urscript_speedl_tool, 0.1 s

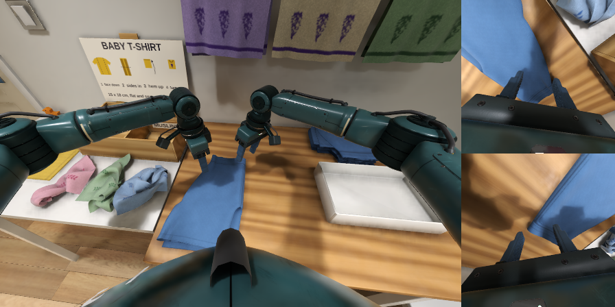R 54 434 433, -17 98 1, -71 -12 -69, 59. L -94 421 383, 8 100 0, -43 3 90, 59. Base. Head 0 45. Camera 1292, 0 71 71, 100 0 0

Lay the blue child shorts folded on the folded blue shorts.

speedl(in_tool([0.004, 0.015, 0.019, -0.05, -0.02, -0.64]), a=5) # right
rq_move(124) # right
speedl(in_tool([-0.046, 0.039, 0.019, 0.02, -0.10, 0.47]), a=5) # left
rq_move(122) # left
set_base([0.000, 0.000, 0.00])
set_head([0.00, 0.00])
